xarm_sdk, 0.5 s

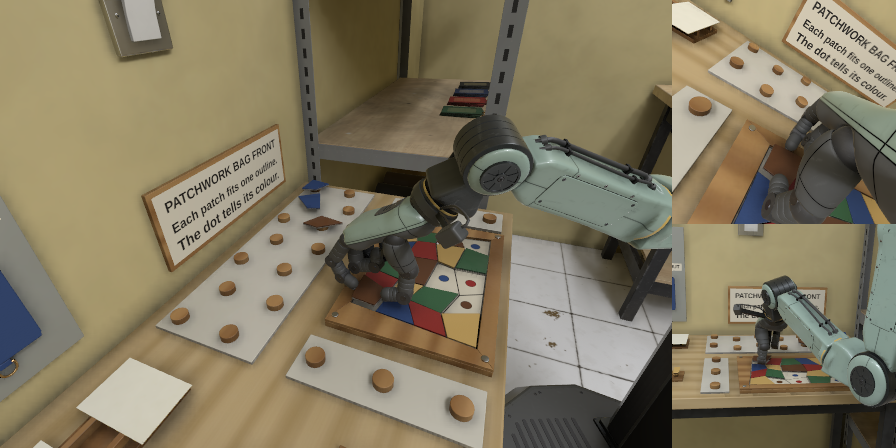R 569 -4 7, 6 6 -100, 87 -48 2, 23, tips 23 27 129, 22 84 131, 8 54 76, -13 51 67. Base. Camera 606 403 384, 2 -85 -53, -100 1 -4
arm.set_servo_cartesian([568.7, -3.6, 6.7, 178.6, -4.8, 61.1])
arm.set_gripper_position(167)
arm.move_thumb(22.6, 27.3, 129.3)
arm.move_index(22.5, 83.6, 130.9)
arm.move_middle(7.7, 54.5, 75.7)
arm.move_ring(-13.4, 51.5, 67.3)
base.move(0.0, 0.0, 0.0)

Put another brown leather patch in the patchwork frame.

arm.set_servo_cartesian([570.2, -1.4, 2.0, 179.1, -4.6, 61.1])
arm.set_gripper_position(56)
arm.move_thumb(22.7, 35.3, 126.9)
arm.move_index(23.7, 75.9, 128.4)
arm.move_middle(7.8, 53.6, 76.4)
arm.move_ring(-13.4, 50.7, 67.9)
